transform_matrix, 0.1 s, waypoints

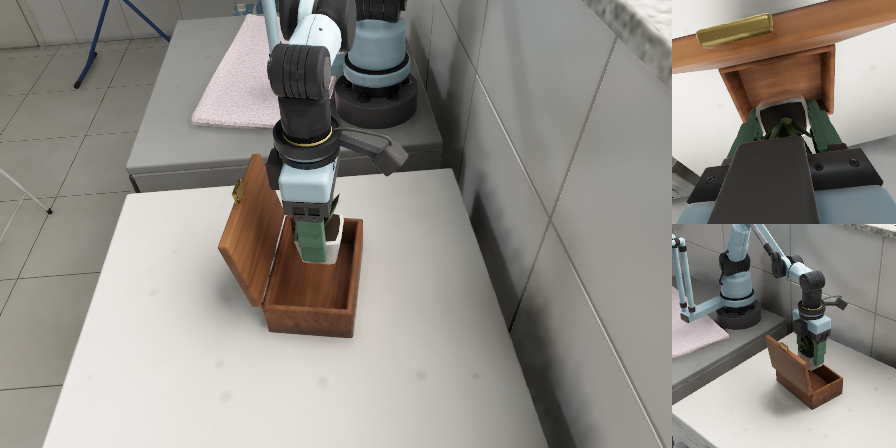R 426 -121 108, 0 0 -100, -98 19 0, 57. Camera 848 -103 555, -69 1 -72, 6 100 -5
matrix: -0.186 -0.983 -0.001 0.426 -0.983 0.186 -0.002 -0.121 0.002 0.001 -1.000 0.108; gripper: 0.057

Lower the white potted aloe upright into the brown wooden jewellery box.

matrix: -0.186 -0.983 -0.002 0.424 -0.983 0.186 -0.003 -0.130 0.003 0.001 -1.000 0.070; gripper: 0.048
